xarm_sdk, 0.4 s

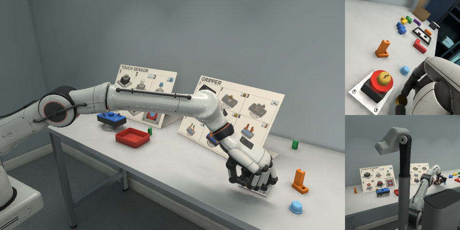R 454 -776 33, 1 -6 -100, 1 -100 6, 10, tips 25 43 155, 25 86 156, 9 63 90, -14 59 80, -31 59 73. Base. Camera -186 -874 521, 80 47 -37, 50 -87 -1
arm.set_servo_cartesian([453.6, -776.1, 33.0, 176.8, -0.5, 0.7])
arm.set_gripper_position(60)
arm.move_thumb(24.8, 43.3, 154.5)
arm.move_index(25.3, 85.6, 156.4)
arm.move_middle(9.3, 62.9, 89.6)
arm.move_ring(-13.8, 58.8, 80.4)
arm.move_little(-30.8, 58.7, 73.0)
base.move(0.0, 0.0, 0.0)

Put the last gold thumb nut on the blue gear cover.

arm.set_servo_cartesian([451.2, -726.3, 79.2, 176.9, -0.5, 4.1])
arm.set_gripper_position(0)
arm.move_thumb(25.4, 47.7, 153.2)
arm.move_index(26.1, 81.2, 154.5)
arm.move_middle(9.3, 64.1, 88.5)
arm.move_ring(-14.2, 61.7, 79.2)
arm.move_little(-30.6, 59.3, 72.5)
base.move(0.1, 0.1, 0.0)
